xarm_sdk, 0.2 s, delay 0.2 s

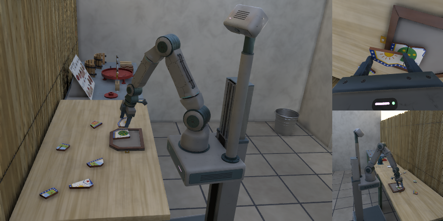R 377 -337 77, 21 -22 -95, -18 95 -26, 78. Base. Camera 607 1358 895, -25 -88 -40, -97 25 6
arm.set_servo_cartesian([376.7, -336.7, 76.8, -164.6, 9.2, -166.5])
arm.set_gripper_position(601)
base.move(0.0, 0.0, 0.0)

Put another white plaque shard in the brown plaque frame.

arm.set_servo_cartesian([399.8, -253.5, 81.4, -165.4, 1.4, -128.6])
arm.set_gripper_position(503)
